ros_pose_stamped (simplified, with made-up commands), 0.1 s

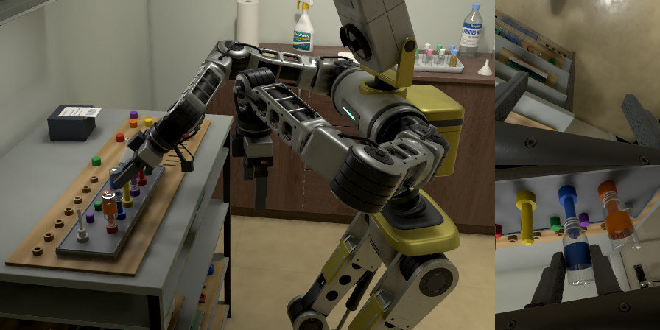R 624 -26 998, 69 -10 -71, 13 99 -1, 30. L 362 179 1061, 0 0 -100, 0 100 0, 110. Base. Camera 556 1155 1607, -16 -88 -45, -98 18 1
right_pose: {position: {x: 0.6242, y: -0.0264, z: 0.9976}, orientation: {x: 0.060, y: 0.924, z: -0.028, w: 0.378}}
right_gripper: {position: 0.0296}
left_pose: {position: {x: 0.3622, y: 0.1789, z: 1.0606}, orientation: {x: 0.000, y: -1.000, z: 0.000, w: 0.000}}
left_gripper: {position: 0.1100}
base: {forward: 0.0000, left: 0.0000, turn_left: 0.000}

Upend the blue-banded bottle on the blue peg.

right_pose: {position: {x: 0.6242, y: -0.0264, z: 0.9731}, orientation: {x: 0.060, y: 0.924, z: -0.027, w: 0.377}}
right_gripper: {position: 0.0258}
